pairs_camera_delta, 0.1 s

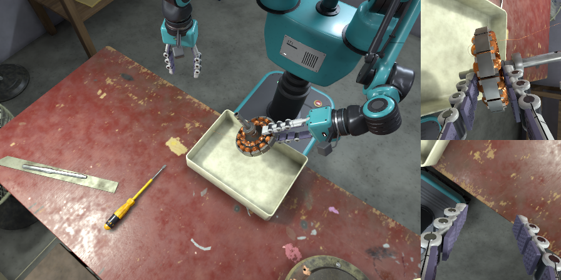R -77 -208 839, 0 47 88, -98 -18 9, 60. L 169 -16 771, -78 15 61, -59 -52 -63, 31. Camera 830, 0 -48 -88

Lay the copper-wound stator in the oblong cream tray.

R: position x=+0 y=+0 z=+0 | L: position x=+2 y=+2 z=+8 rotation rx=+1.4 ry=-1.5 rz=-0.5 grip=-8
